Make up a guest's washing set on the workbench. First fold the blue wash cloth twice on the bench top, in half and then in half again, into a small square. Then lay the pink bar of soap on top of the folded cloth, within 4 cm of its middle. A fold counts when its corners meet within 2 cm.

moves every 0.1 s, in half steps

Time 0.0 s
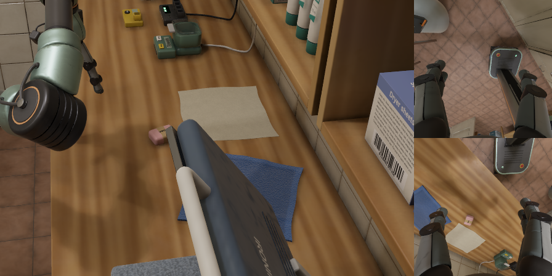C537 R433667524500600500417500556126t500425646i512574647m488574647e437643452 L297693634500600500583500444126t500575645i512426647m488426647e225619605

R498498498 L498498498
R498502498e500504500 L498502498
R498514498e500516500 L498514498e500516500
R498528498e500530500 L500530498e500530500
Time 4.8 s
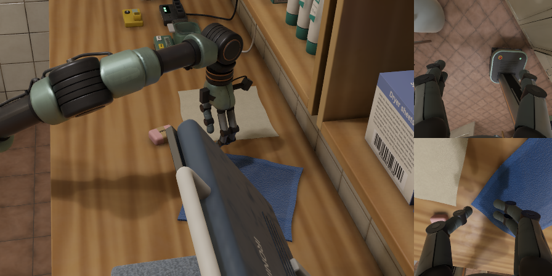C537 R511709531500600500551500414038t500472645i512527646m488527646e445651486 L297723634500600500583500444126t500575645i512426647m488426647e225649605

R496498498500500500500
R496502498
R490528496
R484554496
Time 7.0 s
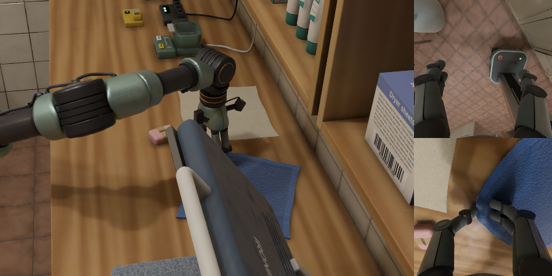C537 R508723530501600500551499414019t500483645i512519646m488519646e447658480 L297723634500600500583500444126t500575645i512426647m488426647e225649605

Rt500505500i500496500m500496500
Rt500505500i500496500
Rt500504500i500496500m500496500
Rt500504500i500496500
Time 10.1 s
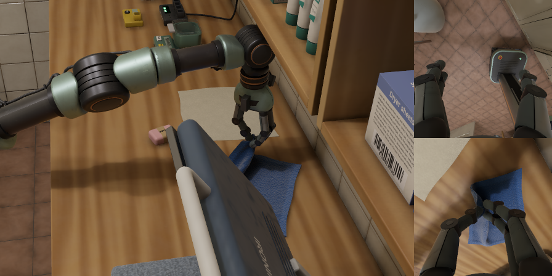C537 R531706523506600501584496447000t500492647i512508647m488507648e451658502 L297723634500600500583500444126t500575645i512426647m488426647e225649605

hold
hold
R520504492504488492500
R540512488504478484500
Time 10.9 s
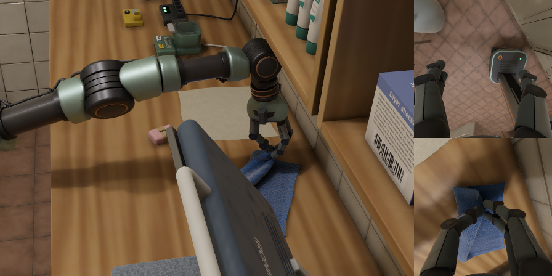C537 R542712521519598499592482466000t500492646i512508647m488507648e454663504 L297723634500600500583500444126t500575645i512426647m488426647e225649605

R526530496486484488500
R518526496494492494500
R514522496506496496500
R508518496514498498500
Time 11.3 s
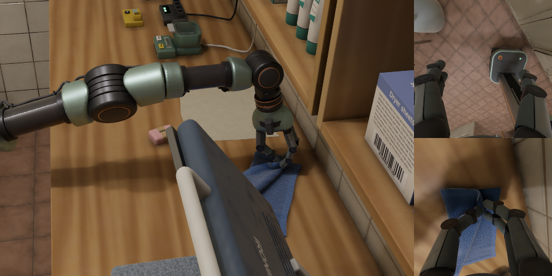C537 R548719520525597498594475475000t500492646i512508647m488507648e455667506 L297723634500600500583500444126t500575645i512426647m488426647e225649605

R502510496512498498500
hold
R498496500502500500500
hold
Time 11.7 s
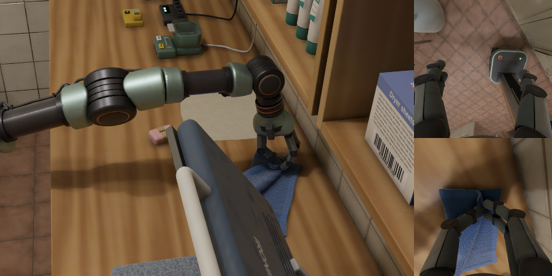C537 R548720520525597502594476474000t500492646i512508647m488507648e455667503 L297723634500600500583500444126t500575645i512426647m488426647e225649605

hold
R500496498t500513494
R502494496t500506496i500497497m500497497
R506490494t500491499i500510499m500510499
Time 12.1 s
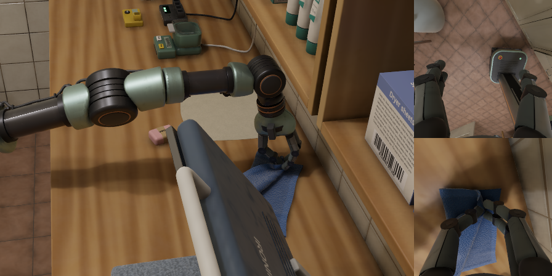C537 R549719519525597502594476474000t500492646i512509647m488508647e456668504 L297723634500600500583500444126t500575645i512426647m488426647e225649605

R508486496t500481499i500518500m500516499
R506484498t500479500i500519501m500520500e512560540
R502488500t500487500i500512500m500514500e508552528
R498494500m500507500
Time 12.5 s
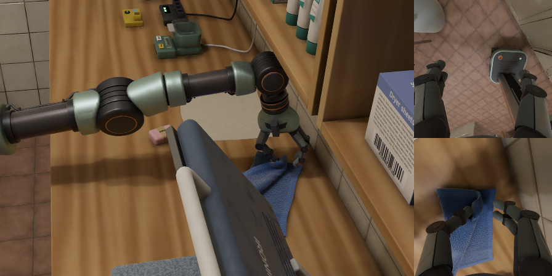C537 R550717519525597502594476474037t500472645i512527647m488526647e458678511 L298723634500600500583500444126t500575645i512426647m488426647e225649605

Ri500501500
hold
hold
R504498494498502496500e490466484
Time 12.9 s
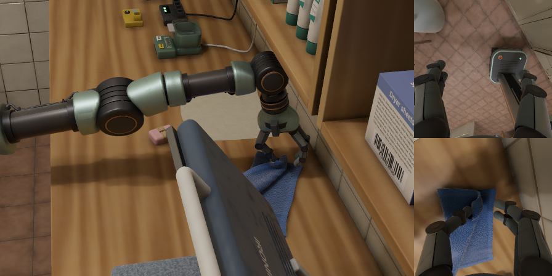C537 R550717519525597502594476474038t500472645i512527647m488527647e458678511 L297723634500600500583500444126t500575645i512426647m488426647e225649605

R506498496496502490500e484434466
R506494500494502486500
R508492500496502486500
R516490498500502486500
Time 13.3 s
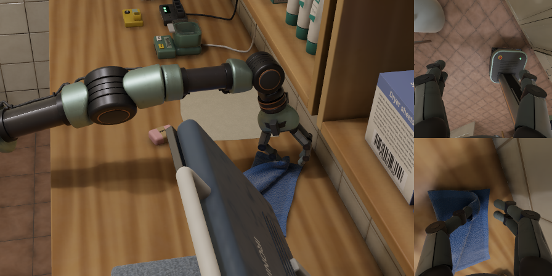C537 R552716519533594499591468474038t500472645i512527647m488527647e455667505 L297723633500600500583500444126t500575645i512426647m488426647e225649605

R522486496506500486500
R524476494514498486500
R512464490516496490500
R488454480508492500500
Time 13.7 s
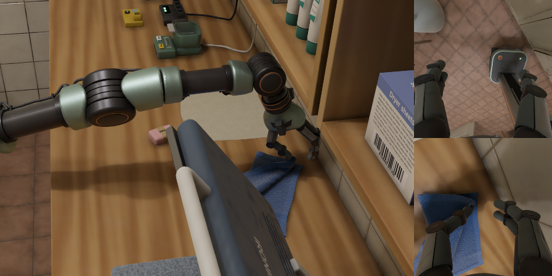C537 R557711517541591507588462472038t500472645i512527647m488527647e455666501 L298723634500600500583500444126t500575645i512426647m488426647e225649605

R464454474496492510500
R452468472488492518500
R446486472482494522500
R444494472480494524500
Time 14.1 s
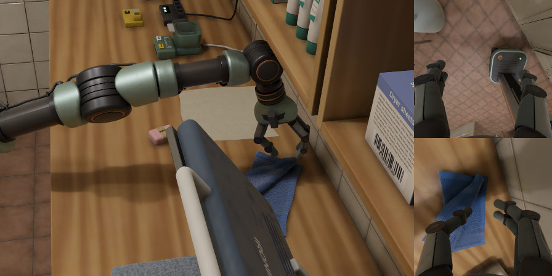C537 R547706511529596500594472480038t500472645i512527647m488527647e453662498 L297723634500600500583500444126t500575645i512426647m488426647e225649605

R440494472482492528500
R440496470490490532500
R440498468496492530500
R440502468502492524500
